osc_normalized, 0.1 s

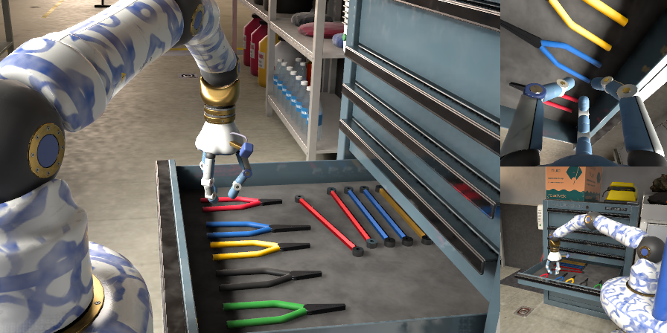R 684 -1 85, 0 0 -100, -36 93 0, 30, tips 0 -25 147, 19 11 147, -19 11 147. Camera -369 -342 574, 90 24 -36, 27 -96 2

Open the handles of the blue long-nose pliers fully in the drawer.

[0.000, 0.000, -0.010, 0.000, 0.000, 0.000, 0.72, 0.000, 0.012, 0.000, -0.009, -0.005, 0.000, 0.009, -0.005, 0.000]
